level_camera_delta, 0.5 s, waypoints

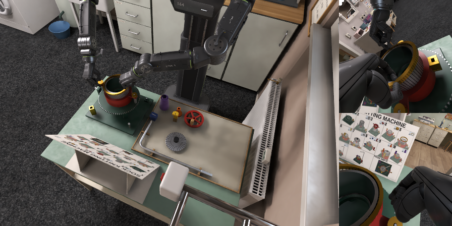R -326 790 682, 39 91 -17, -40 0 -92, 0, tips 18 37 67, 15 41 104, 5 36 62, -8 34 56, -19 33 50. L -180 783 673, -5 100 5, 100 4 4, 0, tips 14 -32 90, 16 -46 92, 5 -38 53, -9 -36 47, -19 -35 43. Base. Camera 981, 3 83 55, 100 -4 0

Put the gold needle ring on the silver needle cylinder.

R512500500500500500500t500500500i500500500m500500500r500500500l500500499 L501504500500500503500t506482490i505519482r500501501l500500500 B500500500
